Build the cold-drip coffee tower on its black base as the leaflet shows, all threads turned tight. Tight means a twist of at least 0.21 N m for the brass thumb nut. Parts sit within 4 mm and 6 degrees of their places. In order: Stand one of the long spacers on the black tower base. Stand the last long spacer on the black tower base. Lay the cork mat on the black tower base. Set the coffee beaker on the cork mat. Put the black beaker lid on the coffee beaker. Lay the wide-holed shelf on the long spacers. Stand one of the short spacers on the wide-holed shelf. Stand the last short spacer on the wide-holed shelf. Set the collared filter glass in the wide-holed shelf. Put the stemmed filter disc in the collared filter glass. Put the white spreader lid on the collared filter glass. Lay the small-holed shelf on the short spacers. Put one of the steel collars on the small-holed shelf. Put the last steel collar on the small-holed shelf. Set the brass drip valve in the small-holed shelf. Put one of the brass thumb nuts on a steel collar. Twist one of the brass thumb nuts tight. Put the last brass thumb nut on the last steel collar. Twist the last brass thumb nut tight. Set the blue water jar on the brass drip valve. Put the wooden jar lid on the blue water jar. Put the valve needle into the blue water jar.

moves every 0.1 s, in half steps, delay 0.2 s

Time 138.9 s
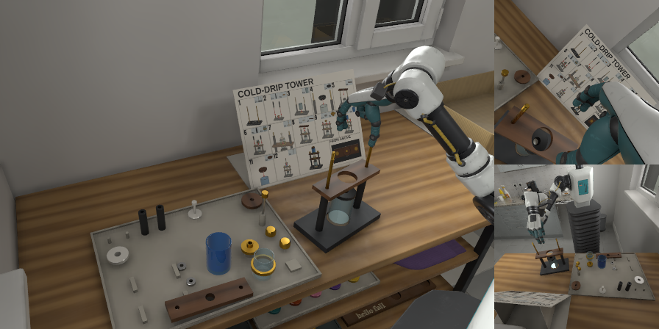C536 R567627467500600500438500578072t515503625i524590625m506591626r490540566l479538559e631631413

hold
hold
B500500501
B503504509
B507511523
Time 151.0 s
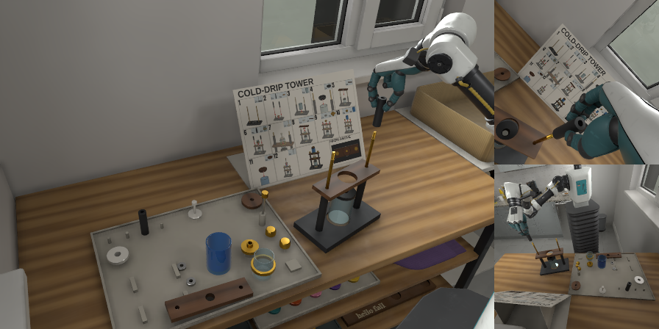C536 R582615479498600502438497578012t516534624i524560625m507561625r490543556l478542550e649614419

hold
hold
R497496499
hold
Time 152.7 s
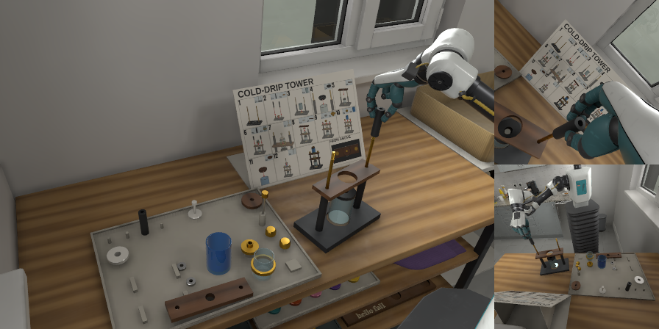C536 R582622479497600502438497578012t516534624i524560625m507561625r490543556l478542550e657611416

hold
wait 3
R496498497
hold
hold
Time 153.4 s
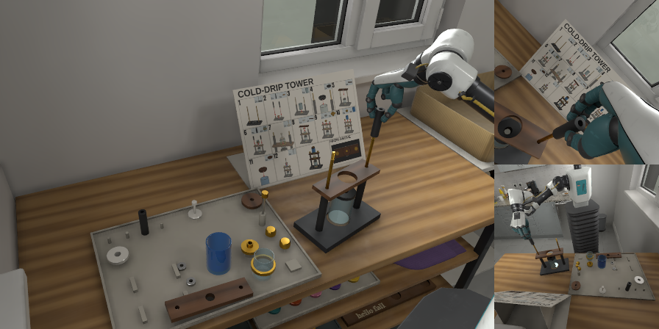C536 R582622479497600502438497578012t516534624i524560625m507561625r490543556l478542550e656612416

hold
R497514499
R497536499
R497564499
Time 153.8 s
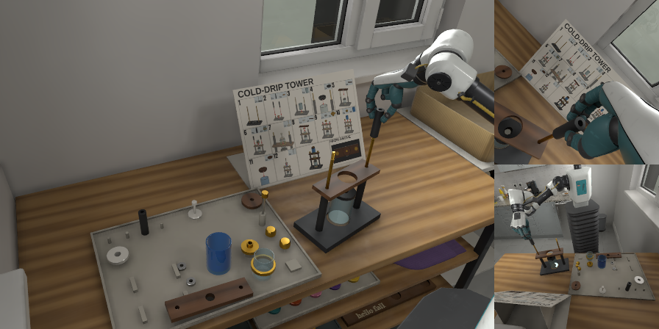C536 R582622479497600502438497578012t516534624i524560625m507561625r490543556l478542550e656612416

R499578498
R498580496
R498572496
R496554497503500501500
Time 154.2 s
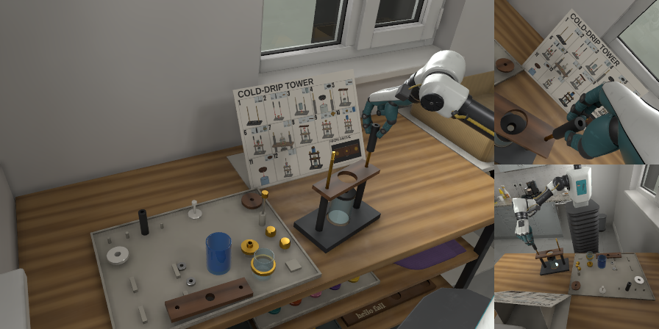C536 R582633479497600502438497578012t516534624i524560625m507561625r490543556l478542550e658616413

R497536499
R499516498
R498504496500500500500
hold
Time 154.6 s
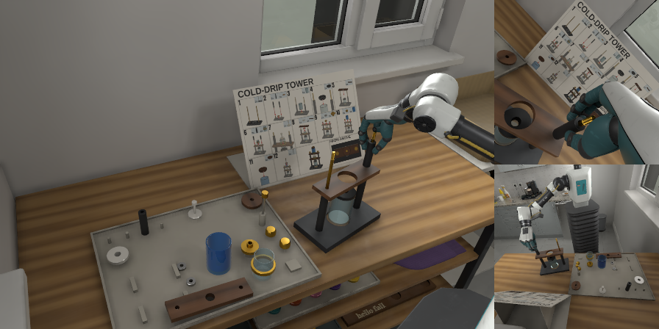C536 R582646479497600503438496578012t516534624i524560625m507561625r490543556l478542550e658622409

hold
hold
R497496499t500505499i500498499m499497499
Rt500501500i500499500m500499500
R497494499t500498500i500502500m500502500
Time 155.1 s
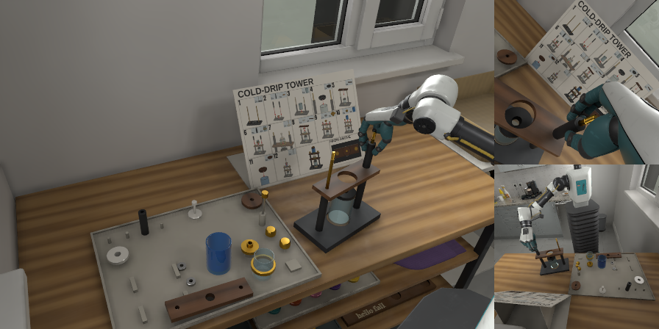C536 R582646479497600503438496578012t516534624i524560625m507561625r490543556l478542550e658622409

R499490498t500496500i500505500m501505500
R499478498t500491500i500511500m500510500r500499502l500499501
R499460498t500491500i500509500m500508500r501497503l501498505
R497434499t500494500r500498506l500499504
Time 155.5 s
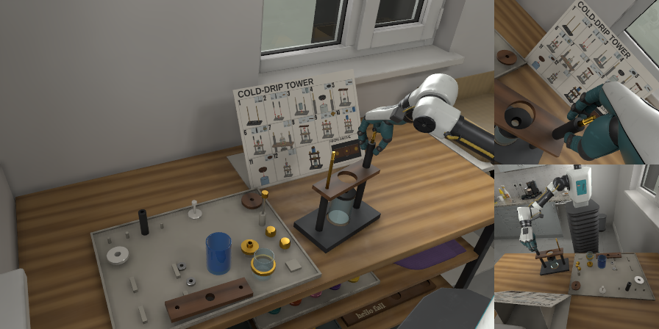C536 R582645479497600503438496578019t515530624i524564625m507565625r490543556l478542550e658622409

R497414499i499501500r500499504l500500504
R496412497496500497500r500500503l501499504
R496426497495500494500r500500502
R496454497495500494500r500500502l501499503
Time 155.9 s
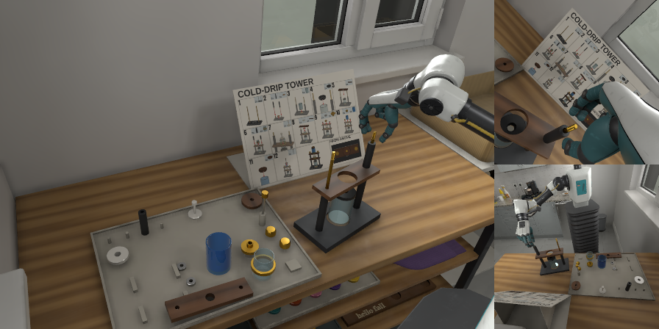C536 R582633479497600503438496578034t515523624i524571625m507572625r490540562l478540556e659616413

Rr500500502
Rr500500502
Rr500500502
hold
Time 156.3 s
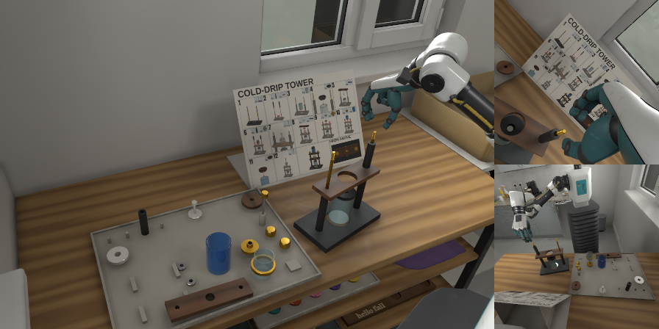C536 R582625479500600500438500578034t515522624i523571625m507572625r490540564l479539559e652617416

hold
B500500501
B504505509
B510513523
B517521539
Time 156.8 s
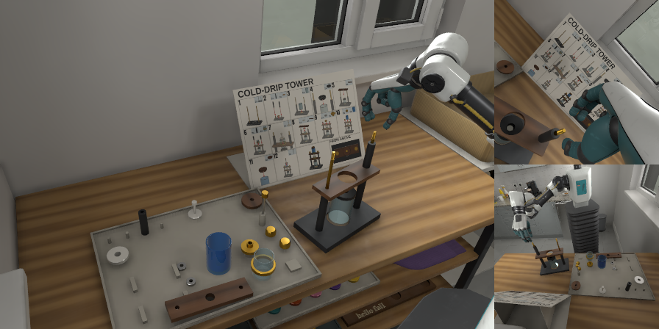C536 R582625479500600500438500578034t515522624i523571625m507572625r490540566l479539559e651617416

B522528553
B526534563
B528538569
B528538569
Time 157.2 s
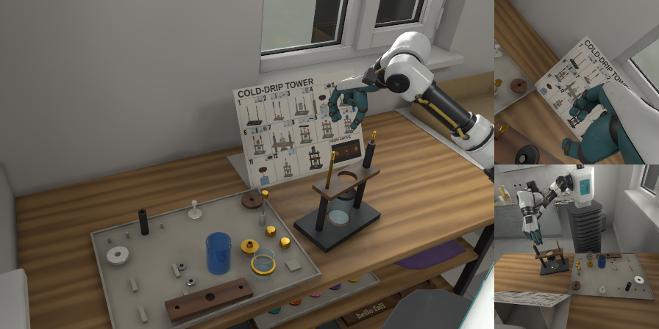C536 R561625476500600500431500573034t515522624i523571625m507572625r490540566l479539559e629618421

B526535564
B522529554
B516522541
B510514526
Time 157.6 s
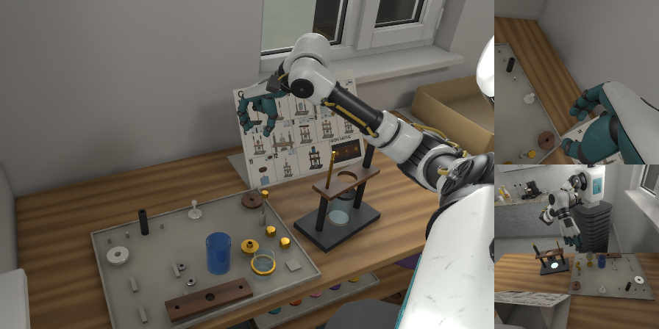C536 R503625463500600500417500556034t515522624i523571625m507572625r490540566l479539559e589617425

hold
hold
hold
hold
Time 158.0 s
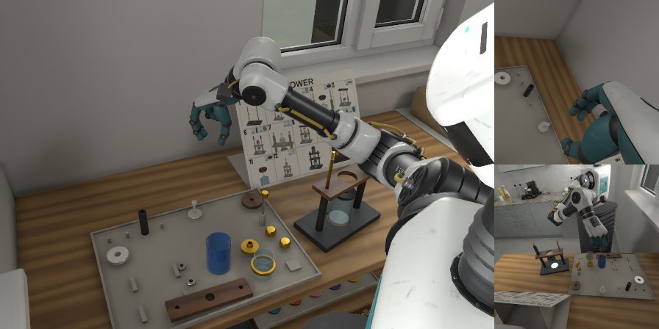C536 R483625454501600500413500548034t515522624i523571625m507572625r490540566l479539559e573616424

hold
hold
hold
hold
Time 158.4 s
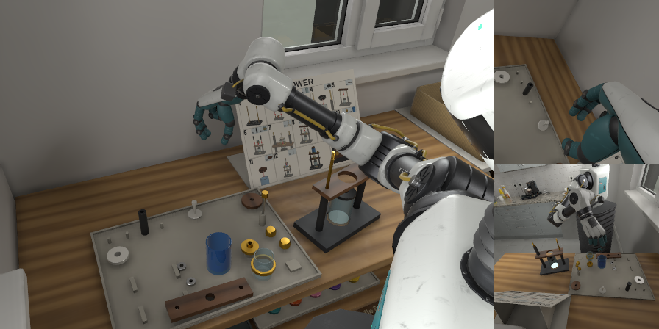C536 R484625455500600500413500549034t515522624i523571625m507572625r490540566l479539559e572617424

hold
R483510497
R464524495
R441542493
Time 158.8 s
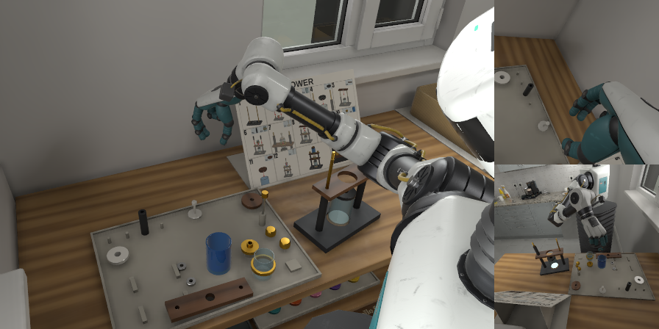C536 R484625454500600500413500549034t515522624i523571625m507572625r490540566l479539559e572617424

R429554491
R420562490
R418566490
R416566491
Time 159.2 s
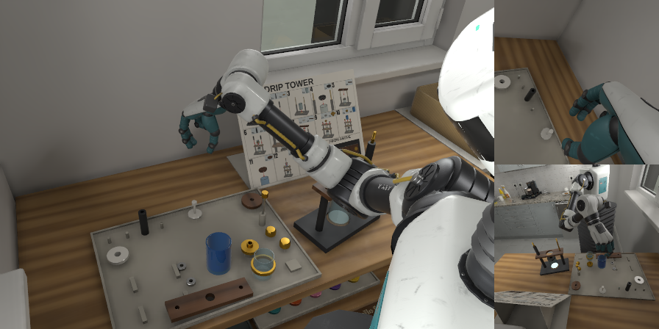C536 R474633454500600500413500549034t515522624i523571625m507572625r490540566l479539559e555631415

R419566492
R419566492
R419568492
R423570492
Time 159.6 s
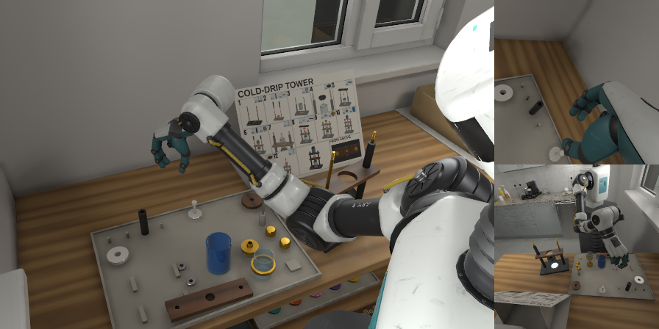C536 R458646452500600499413501548034t515522624i523571625m507572625r490540566l479539559e535638402

R430574493
R451576495
R470574497501500502500
R488560499
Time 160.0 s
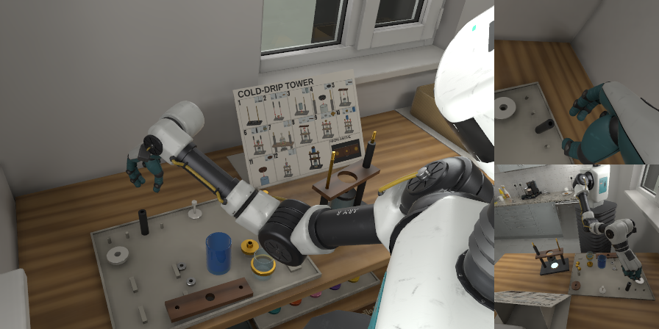C536 R444659451501600499413501548034t515522624i523571625m507572625r490540566l479539559e522638393

R497546499
R501524497
hold
hold
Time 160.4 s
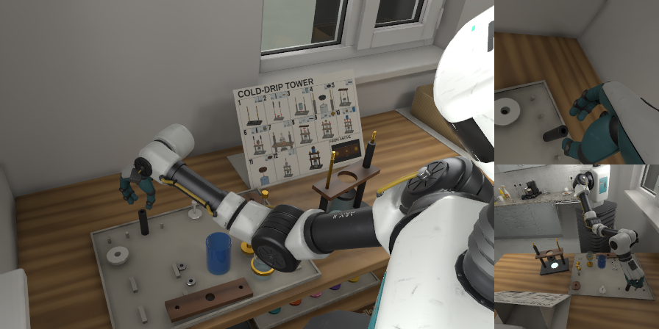C536 R439672451500600499412501548034t515522624i523571625m507572625r490540566l479539559e520638390

hold
hold
hold
R504496498
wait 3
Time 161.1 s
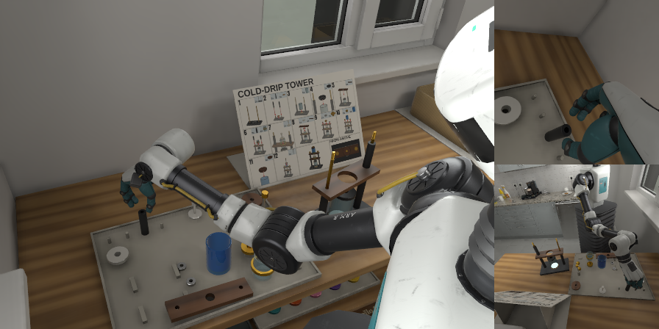C536 R439675451500600500412500548034t515522624i523571625m507572625r490540566l479539559e521639390

R501508497
R499522498502498499500
R501534497
R501536497
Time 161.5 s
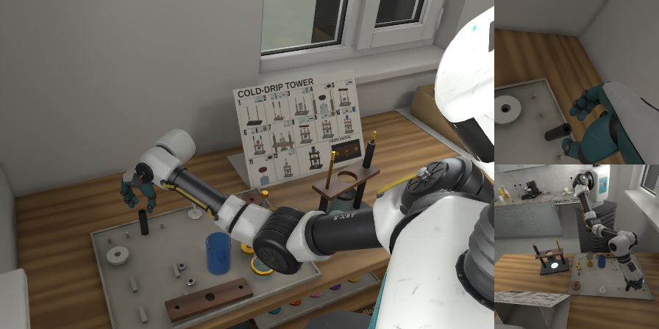C536 R439676451500600500412500548034t515522624i523571625m507572625r490540566l479539559e521639390

R501530497
R501520497
hold
hold
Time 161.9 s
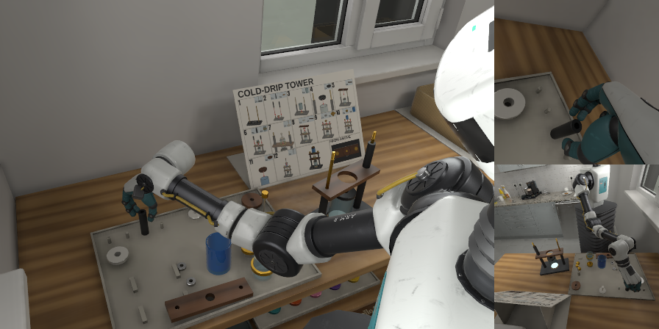C536 R439683451501600500412500548034t515522624i523571625m507572625r490540566l479539559e521640389

R501496497
Rt500511500i500489500m500489500
hold
Rt500511500i500489500m500488500
Rt500502499i500498499m500499499
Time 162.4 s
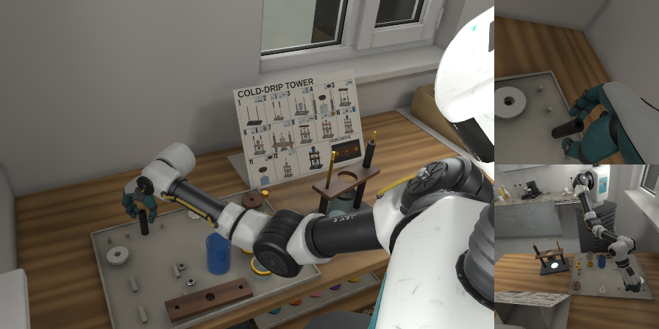C536 R439684451500600500412500548029t515525624i524568625m507569625r490540566l479539559e521640389

Rt501506498i499498499m499499499r500500498l500500498
Rt501511496i499496498m499498498r500500497
Rt501509497r500500497l501500497
Rt501508498i499494499m500495499r500500497
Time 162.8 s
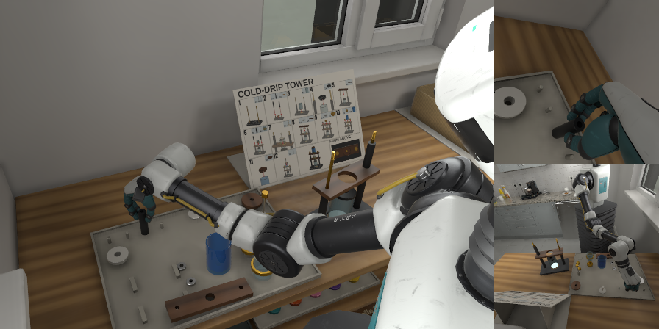C536 R439684451500600500412500548014t515532624i524561625m506562625r490540565l479539559e521640389

Ri499494498r500500497l501501498
Rr500500497l500500498
Rt501509497r500500497l500500498
R501492497
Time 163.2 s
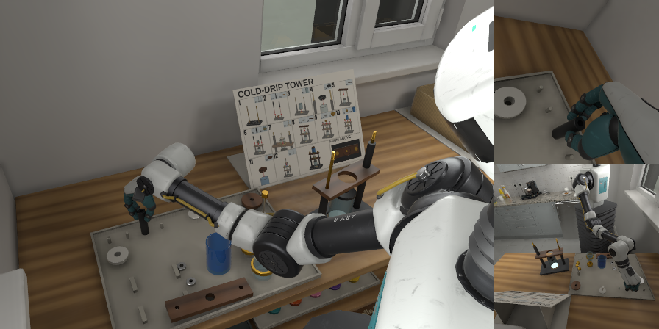C536 R439684451500600500412500548012t515533624i523561625m506560625r490540562l479539556e521640389

R501478497i499495499r500501497l500501498
R501456497
R505428497
R514408496t501509498i499494498r500501499l500501499
